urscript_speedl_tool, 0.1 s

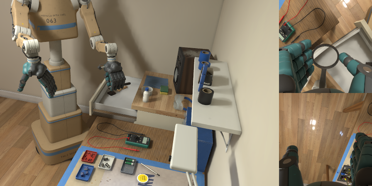R -525 842 1351, 0 100 1, 100 0 2, 156, tips 0 -96 181, 43 93 184, 14 93 184, -14 93 184, -43 93 184. L -104 968 1689, 10 97 -20, -63 22 74, 75, tips 0 52 180, 43 -49 183, 14 -49 183, -14 -49 183, -43 -49 183. Camera 1973, 5 52 86, 100 -9 0

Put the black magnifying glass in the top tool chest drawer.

speedl(in_tool([0.000, 0.000, 0.000, 0.00, 0.00, 0.00]), a=5) # right
rq_move(0) # right
set_thumb([0.000, 0.000, 0.000]) # right
set_index([0.000, 0.000, 0.000]) # right
set_middle([0.000, 0.000, 0.000]) # right
set_ring([0.000, 0.000, 0.000]) # right
set_little([0.000, 0.000, 0.000]) # right
speedl(in_tool([-0.146, 0.142, 0.090, -0.20, -0.11, -0.26]), a=5) # left
rq_move(156) # left
set_thumb([0.000, 0.000, 0.000]) # left
set_index([0.000, 0.000, 0.000]) # left
set_middle([0.000, 0.000, 0.000]) # left
set_ring([0.000, 0.000, 0.000]) # left
set_little([0.000, 0.000, 0.000]) # left
